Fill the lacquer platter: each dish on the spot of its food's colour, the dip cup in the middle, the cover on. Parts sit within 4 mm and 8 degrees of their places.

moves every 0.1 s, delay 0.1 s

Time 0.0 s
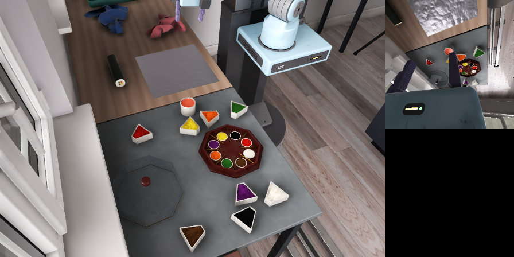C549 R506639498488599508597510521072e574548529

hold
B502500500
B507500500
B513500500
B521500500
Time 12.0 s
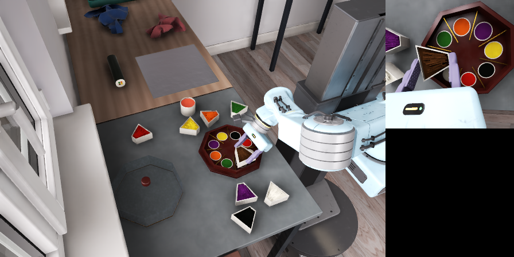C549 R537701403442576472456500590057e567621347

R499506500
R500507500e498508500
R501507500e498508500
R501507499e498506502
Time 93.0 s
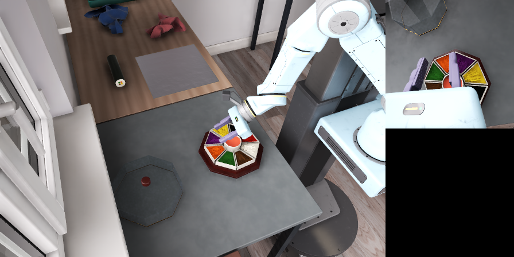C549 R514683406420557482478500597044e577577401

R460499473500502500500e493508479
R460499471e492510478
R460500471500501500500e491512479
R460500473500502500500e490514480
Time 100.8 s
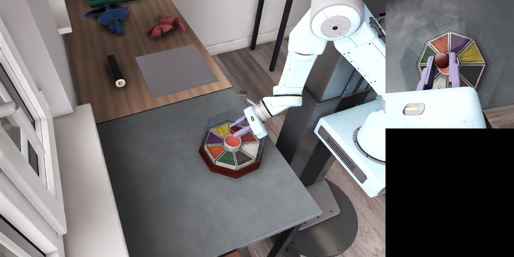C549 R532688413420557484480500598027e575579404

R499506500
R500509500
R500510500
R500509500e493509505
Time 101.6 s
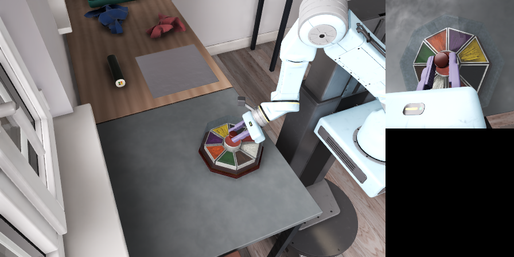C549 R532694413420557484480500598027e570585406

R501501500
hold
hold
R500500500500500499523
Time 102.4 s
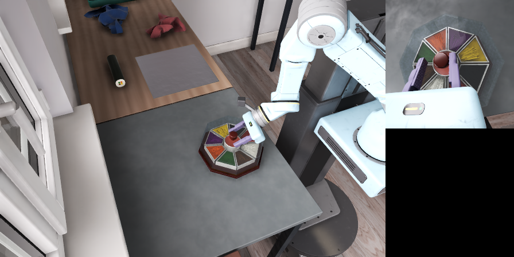C549 R532694414420557484480500598052e570585406

R500490503500500500506
R501480502
R502471501500500500507
R505466501
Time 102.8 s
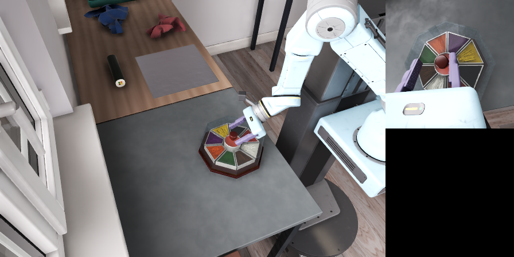C549 R532686415420557484480500598064e576577405

R507465502500500500506e533468499
R508468502e533471501
R508472502e530476500
R506481501e521484499
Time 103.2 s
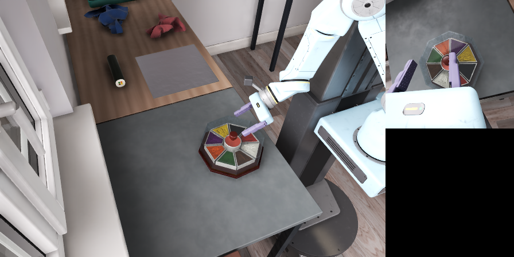C549 R535672415420557484480500598070e590565404

R503490500e512491499
R501496500
hold
hold
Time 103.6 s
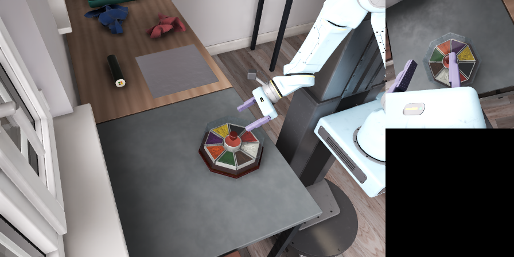C549 R536669415420557484480500598070e594562404

hold
hold
hold
hold
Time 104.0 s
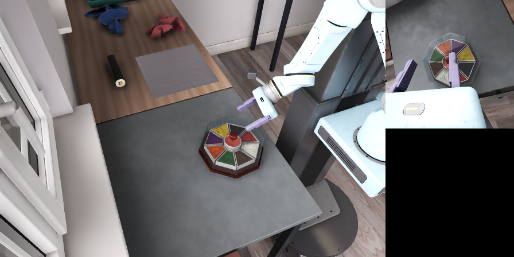C549 R536669415420557484480500598070e594562404

hold
hold
hold
hold
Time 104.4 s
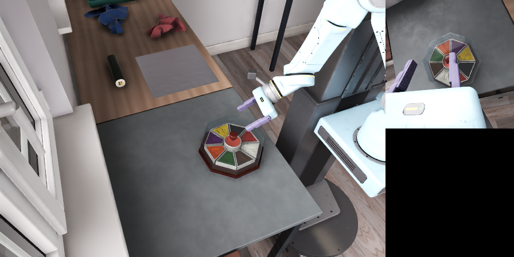C549 R536669415420557484480500598070e594563404

done
